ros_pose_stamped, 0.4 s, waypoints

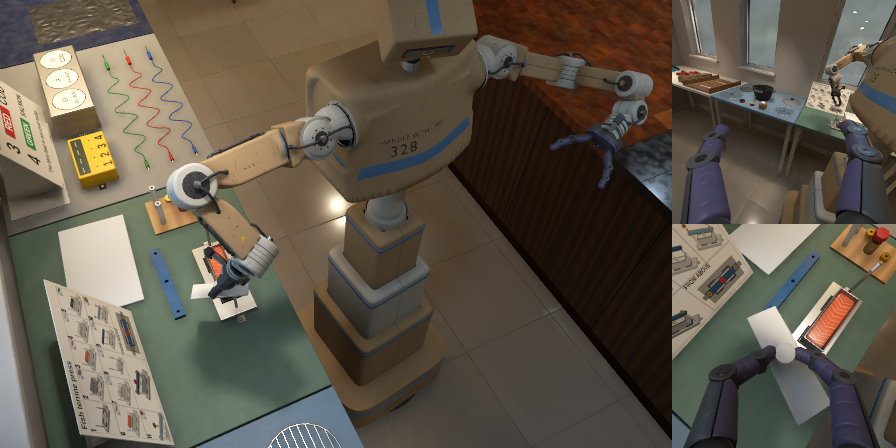R 11 -560 200, -45 -23 -86, -46 89 0, 17, tips 0 -16 146, 0 18 146. L 348 301 449, 17 -98 -14, -96 -20 19, 126, tips 0 75 146, 0 -74 147. Base. Camera 864 -828 1528, -50 37 -78, 57 82 3
right_pose: {position: {x: 0.0109, y: -0.5602, z: 0.1997}, orientation: {x: 0.226, y: -0.938, z: 0.060, w: 0.255}}
right_gripper: {position: 0.0172}
right_thumb: {thumb_x: 0.0000, thumb_y: -0.0157, thumb_z: 0.1456}
right_index: {index_x: 0.0000, index_y: 0.0181, index_z: 0.1460}
left_pose: {position: {x: 0.3479, y: 0.3013, z: 0.4486}, orientation: {x: 0.623, y: -0.425, z: 0.460, w: 0.469}}
left_gripper: {position: 0.1261}
left_thumb: {thumb_x: 0.0000, thumb_y: 0.0746, thumb_z: 0.1460}
left_index: {index_x: 0.0000, index_y: -0.0741, index_z: 0.1465}
base: {forward: 0.0000, left: 0.0000, turn_left: 0.000}

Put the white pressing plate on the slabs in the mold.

right_pose: {position: {x: -0.0612, y: -0.5278, z: 0.2088}, orientation: {x: -0.086, y: -0.938, z: -0.032, w: 0.335}}
right_gripper: {position: 0.0026}
right_thumb: {thumb_x: 0.0000, thumb_y: 0.0027, thumb_z: 0.1373}
right_index: {index_x: 0.0000, index_y: -0.0096, index_z: 0.1331}
left_pose: {position: {x: 0.3480, y: 0.3013, z: 0.4486}, orientation: {x: 0.623, y: -0.426, z: 0.460, w: 0.468}}
base: {forward: 0.0000, left: -0.0001, turn_left: 0.000}
